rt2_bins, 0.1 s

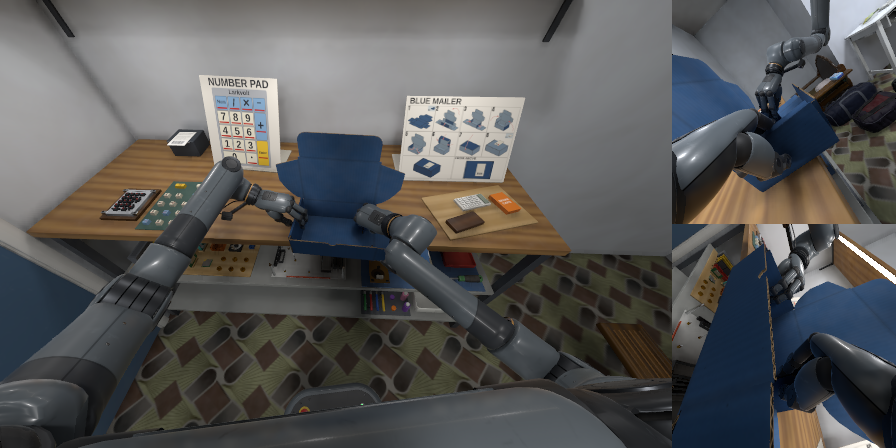R 568 -145 902, 55 -11 -83, 58 76 28, 0, tips 10 40 121, 24 51 124, 6 53 126, -14 43 56. L 593 80 898, -5 -36 -93, 18 91 -37, 12, tips 18 -47 121, 26 -76 125, 6 -76 124, -14 -42 54. Base. Head -6 49. Camera 122 -6 1434, 65 -7 -76, -10 -100 0

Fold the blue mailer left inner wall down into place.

0 128 128 128 128 128 128 255 128 128 128 128 128 128 128 128 128 128 128 128 128 128 127 128 128 128 255 128 128 128 128 128 128 128 128 128 128 128 128 128 128 128 128 128
